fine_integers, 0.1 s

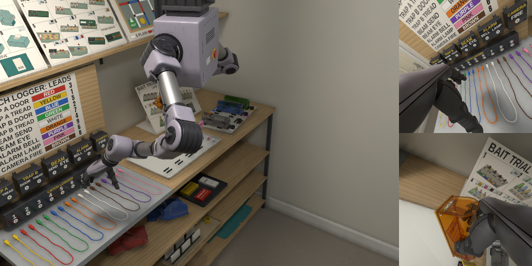R 257 -363 206, -39 36 -85, 70 -49 -52, 49, tips 15 16 124, 23 79 125, 5 79 125, -13 75 121, -34 74 110. L 246 377 204, 0 0 -100, -100 0 0, 96, tips 15 12 123, 26 -105 124, 5 -106 125, -16 -106 122, -40 -102 103. Base. Camera -461 1365 1060, 26 -83 -49, -96 -29 -2
25711,-36291,20618,-23249,-11882,2577,4893,1549,1551,12408,2343,7947,12549,500,7941,12530,-1330,7508,12121,-3367,7377,10955,24557,37678,20414,-22207,22207,10,9600,1503,1199,12309,2592,-10543,12444,500,-10619,12530,-1611,-10632,12169,-3972,-10202,10319,0,0,0

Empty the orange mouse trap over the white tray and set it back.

26888,-31791,19286,-22327,-11589,619,3399,1774,3843,11926,2248,6601,12359,500,7092,12344,-1335,7282,12061,-3404,7354,10956,24562,37676,20410,-22213,22213,-1,9600,1500,1194,12310,2592,-10540,12445,500,-10616,12531,-1611,-10632,12169,-3972,-10201,10319,1,0,2
